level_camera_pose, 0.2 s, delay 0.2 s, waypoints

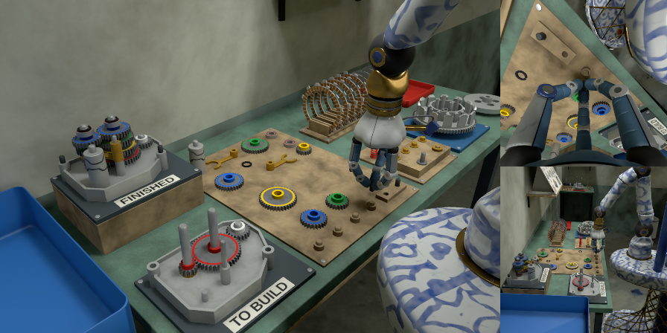R 224 464 713, 0 100 2, -56 1 -83, 4, tips 0 -10 146, 9 5 146, -8 5 146. Base. Camera 528, -1 51 86, 100 3 0
R556616428500600502444501417004t500500500i500500500m500500500 B500500500

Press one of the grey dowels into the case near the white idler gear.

R536614413499600501443500418006t500515491i480489487m520489486
